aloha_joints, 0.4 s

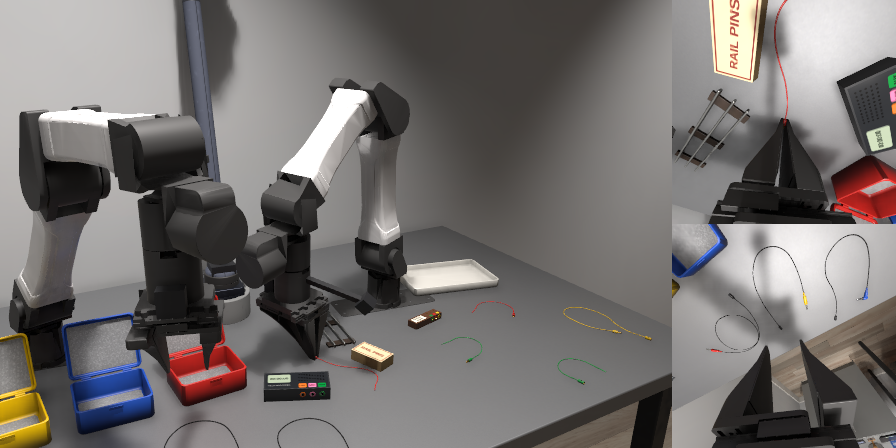R joints 23 33 52 89 92 37, 418 -129 158, 11 1 -99, 24 97 3, 40. L joints 60 4 125 54 87 -89, 214 99 12, -8 3 -100, 50 -86 -6, 4. Camera 1061 -219 532, -88 36 -32, 38 92 2
[1.054, 0.077, 2.184, 0.944, 1.516, -1.559, 0.05, 0.396, 0.583, 0.906, 1.545, 1.610, 0.639, 0.53]

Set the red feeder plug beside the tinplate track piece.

[1.054, 0.076, 2.184, 0.961, 1.516, -1.555, 0.25, 0.396, 0.583, 0.906, 1.545, 1.610, 0.639, 0.53]
